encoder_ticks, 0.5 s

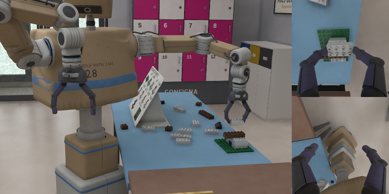R joints 139 35 -115 128 -70 32 -47, 310 -241 295, 0 0 -100, -69 -73 0, 110, tips 0 -63 146, 0 63 146. L joints 98 69 -110 69 -77 7 -28, 352 585 113, 0 0 -100, 47 88 0, 56, tips 0 36 145, 0 -37 146. Torso joints 482. Base. Camera 1329 -776 629, -75 62 -24, 63 77 1
3630,2449,741,3502,1253,2416,1517,110,0,-63,146,0,63,146,3163,2837,793,2835,1169,2129,1733,56,0,36,145,0,-37,146,482,0,0,2048

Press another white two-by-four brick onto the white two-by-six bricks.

3628,2448,739,3498,1252,2416,1512,110,0,-63,146,0,63,146,3162,2834,793,2831,1169,2131,1733,41,0,0,133,0,14,124,482,3,-2,2045
